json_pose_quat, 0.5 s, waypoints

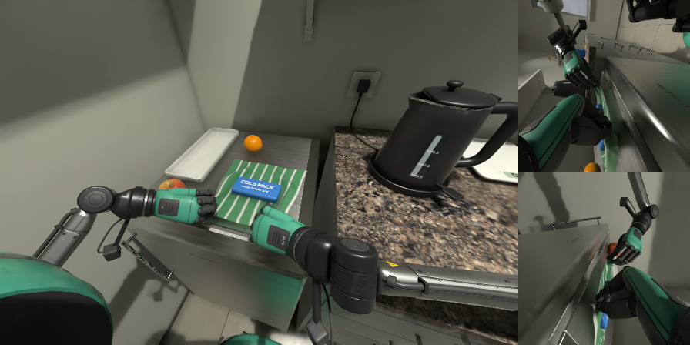R 374 93 890, 68 17 -71, -12 99 13, 0, tips 14 37 126, 21 50 126, 3 49 127, -12 47 122, -27 49 109. L 376 262 888, 69 -14 -71, 6 99 -13, 0, tips 14 -39 126, 22 -51 126, 3 -49 127, -13 -47 121, -28 -49 109. Base. Camera 159 29 1263, 70 27 -66, 32 -95 -5
{"right": {"position": [0.374, 0.093, 0.890], "rotation": [0.372, -0.030, 0.924, 0.081], "gripper": 0.000, "thumb": [0.014, 0.037, 0.126], "index": [0.021, 0.050, 0.126], "middle": [0.003, 0.049, 0.127], "ring": [-0.012, 0.047, 0.122], "little": [-0.027, 0.049, 0.109]}, "left": {"position": [0.376, 0.262, 0.888], "rotation": [0.374, 0.006, 0.925, -0.071], "gripper": 0.000, "thumb": [0.014, -0.039, 0.126], "index": [0.022, -0.051, 0.126], "middle": [0.003, -0.049, 0.127], "ring": [-0.013, -0.047, 0.121], "little": [-0.028, -0.049, 0.109]}, "base": [0.000, 0.000, 0.000]}

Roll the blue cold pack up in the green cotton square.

{"right": {"position": [0.365, 0.090, 0.895], "rotation": [0.281, 0.004, 0.960, 0.003], "thumb": [0.016, 0.054, 0.121], "index": [0.020, 0.042, 0.123], "middle": [0.004, 0.044, 0.124], "ring": [-0.012, 0.048, 0.122]}, "left": {"position": [0.368, 0.266, 0.893], "rotation": [0.283, 0.005, 0.959, -0.004], "thumb": [0.017, -0.061, 0.116], "index": [0.020, -0.039, 0.121], "middle": [0.004, -0.042, 0.122]}}
